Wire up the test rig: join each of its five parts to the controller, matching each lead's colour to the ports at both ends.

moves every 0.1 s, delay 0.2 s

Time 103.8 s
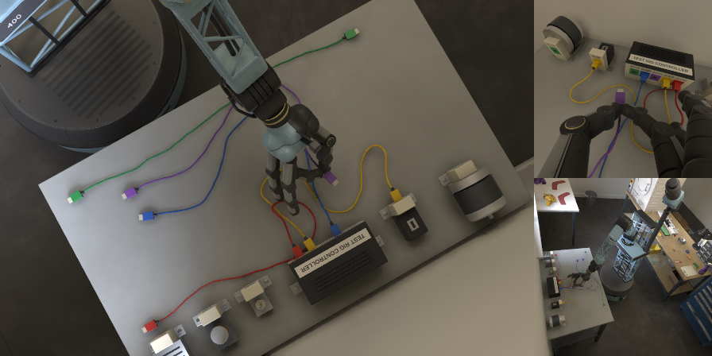C585 R524844282545572447424500435000t500487675i530597675m500506677r470597675e450694357

R489514468500514501500e525522513
R496520475500510501500e525525507
R502524481e522526499
R505526486500503500500t500528485i500499501m500461473r500498501e517525492
R507523491t500523488i500497501m500467479r500497502
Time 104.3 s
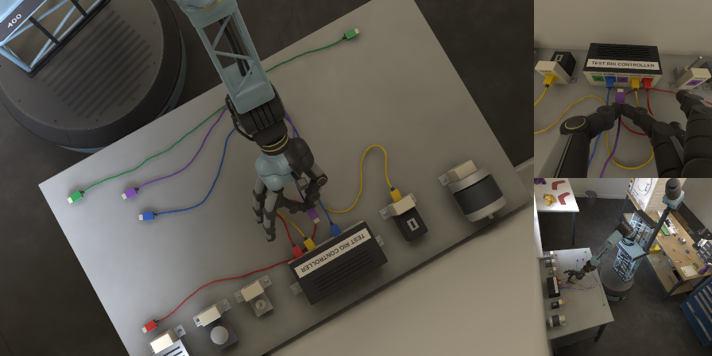C585 R519851266533572439412500453000t500487675i530595676m500506677r470595676e460703359

R505516495t500518492i500494503m500474485r500494503
R502508497t500514494i500496502m500479489r500496502
R501503499i500499500r500499500
Ri500502499r500502499
Ri500503499r500503499
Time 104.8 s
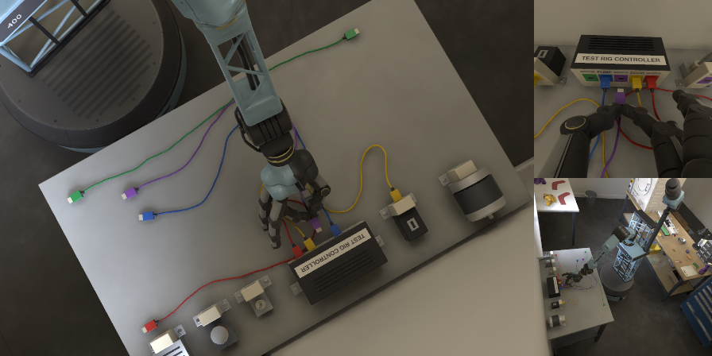C585 R521859263532572439411500454000t500487675i530590678m500506677r470591678e464710356

Ri500503499r500503499
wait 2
R501500497
R502500494499499500500
R503499491
R503499492500499500500
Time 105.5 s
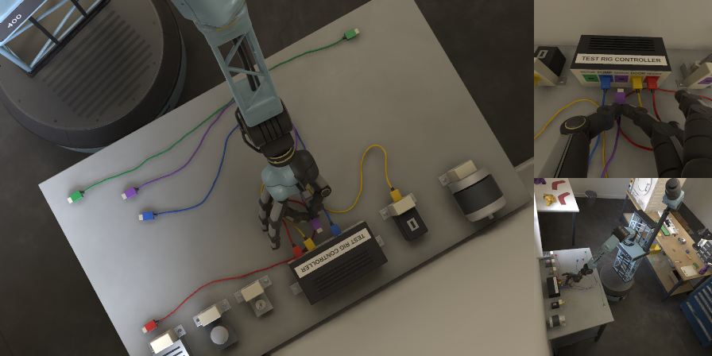C585 R522859263532572439411500454000t500487675i530594677m500506677r470594677e464710355

R503499492
R503500493
R503500494
R503499496
R502499496
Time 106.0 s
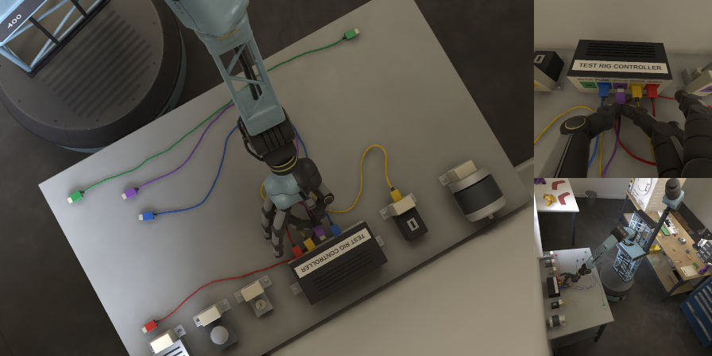C585 R524859259533572439412500453000t500487675i530594677m500506677r470594677e464711353

R502500496
R502501496497500499500
R502501496494500497500t500516493m500477488
R502501497491500495500t500519491i500501499m500472484
R501501497490500494500t500522489m500468480
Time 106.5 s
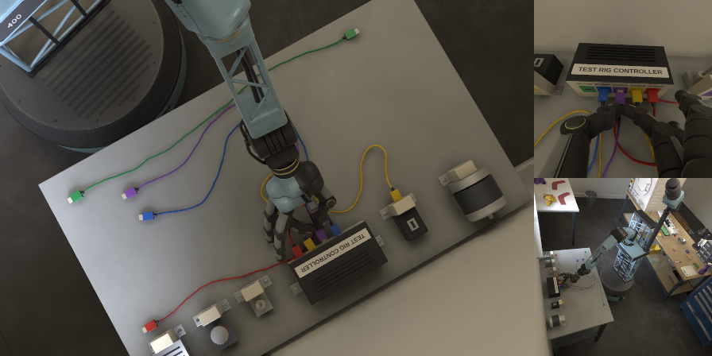C585 R524859257534569436412500453000t500487675i530594677m500506677r470594677e465713352

R502502495490500494500t500525487m500464477
R503502494491500495500t500528485m500460473
R504501492494500496500t500530482m500457468
R505500490
R504500490
